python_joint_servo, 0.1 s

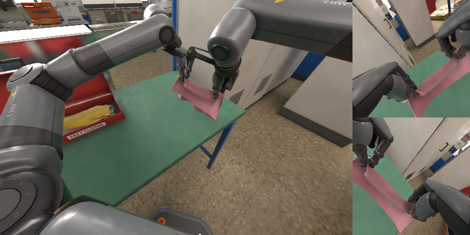R joints 107 55 -78 98 -100 93 -94, 531 -38 157, -4 1 -100, 93 -37 -4, 0, tips 17 41 122, 24 54 125, 6 51 123, -14 43 57. L joints 79 65 -52 104 90 -72 24, 612 104 170, -6 -4 -100, -81 59 3, 0, tips 14 -39 124, 24 -50 125, 6 -51 124, -14 -43 56. Torso joints 462. Base. Head 14 46. Camera 129 20 418, 68 17 -72, 25 -97 0
right.servo_j([1.873, 0.961, -1.353, 1.719, -1.741, 1.627, -1.639])
right.gripper.move(0.000)
right.move_thumb(0.017, 0.041, 0.122)
right.move_index(0.024, 0.054, 0.125)
right.move_middle(0.006, 0.051, 0.123)
right.move_ring(-0.014, 0.043, 0.057)
left.servo_j([1.379, 1.128, -0.915, 1.817, 1.568, -1.256, 0.413])
left.gripper.move(0.000)
left.move_thumb(0.014, -0.039, 0.124)
left.move_index(0.024, -0.050, 0.125)
left.move_middle(0.006, -0.051, 0.124)
left.move_ring(-0.014, -0.043, 0.056)
torso.move(0.462)
base.move(0.000, 0.000, 0.000)
head.move(0.249, 0.798)

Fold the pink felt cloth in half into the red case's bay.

right.servo_j([1.847, 1.008, -1.331, 1.717, -1.721, 1.562, -1.792])
right.move_thumb(0.022, 0.075, 0.103)
right.move_index(0.022, 0.034, 0.115)
right.move_middle(0.006, 0.037, 0.114)
right.move_ring(-0.013, 0.043, 0.057)
left.servo_j([1.393, 1.158, -0.930, 1.889, 1.516, -1.289, 0.578])
left.move_thumb(0.023, -0.082, 0.101)
left.move_index(0.022, -0.028, 0.114)
left.move_middle(0.006, -0.033, 0.113)
left.move_ring(-0.013, -0.043, 0.056)
